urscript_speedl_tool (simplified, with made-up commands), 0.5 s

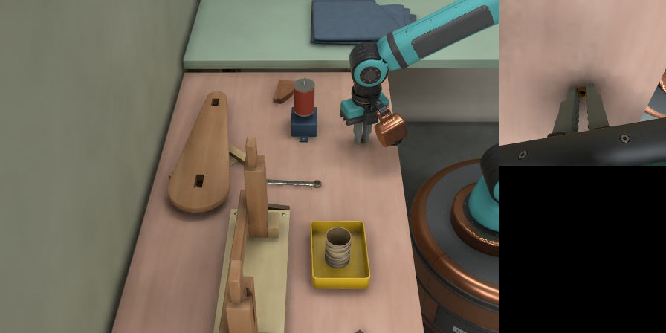R 230 1037 1226, -1 100 0, 94 0 33, 12. Camera 1050, -4 67 74, 100 6 0

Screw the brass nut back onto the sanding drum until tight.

speedl(in_tool([0.002, -0.004, -0.101, -0.01, 0.00, -0.22]), a=5)
rq_move(254)
